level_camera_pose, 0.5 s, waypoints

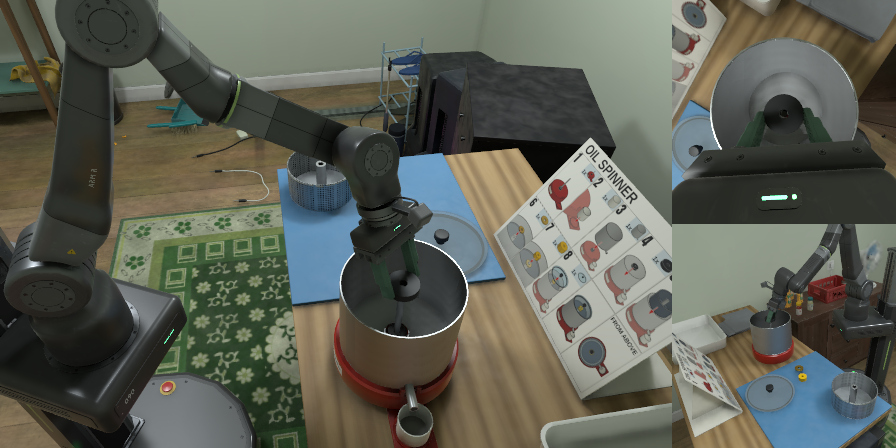R 102 638 525, 27 92 -27, -71 0 -71, 54. Base. Camera 1688, 0 70 72, 100 1 0
R525660381527592473429500429054 B500500500

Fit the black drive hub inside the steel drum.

R525662381527592473429500429045
